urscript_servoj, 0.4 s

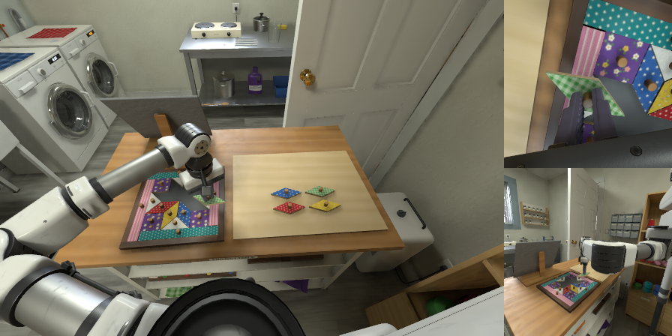R joints -62 90 91 123 91 89 102, 645 3 894, 0 0 -100, -29 96 0, 11. Torso joints 643. Base. Camera 246 -22 1433, 65 -19 -74, -28 -96 0
servoj([-1.0842, 1.5631, 1.5830, 2.1492, 1.5845, 1.5614, 1.7774])
rq_move(229)
set_torso([0.643])
set_base([0.000, 0.000, 0.0000])

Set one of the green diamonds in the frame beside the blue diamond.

servoj([-1.1599, 1.5412, 1.6105, 2.0757, 1.6183, 1.5492, 2.0282])
rq_move(254)
set_torso([0.645])
